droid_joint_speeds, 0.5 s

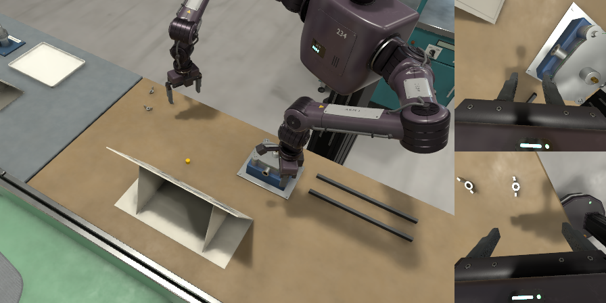R joints 106 59 -127 99 -66 5 39, 466 -340 91, 0 0 -100, -100 2 0, 110. L joints 110 43 -123 118 -66 4 -54, 407 178 125, -1 0 -100, -58 -81 0, 43. Torso joints 855. Base. Camera 971 598 1088, -38 -49 -78, -82 56 5

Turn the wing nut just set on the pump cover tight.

[0.01, 0.01, 0.00, 0.02, 0.00, -0.01, 0.01, 0.00, -0.04, 0.07, 0.06, 0.31, -0.05, -0.15, 0.48, 0.61, 0.000, 0.000, 0.000, 0.000]
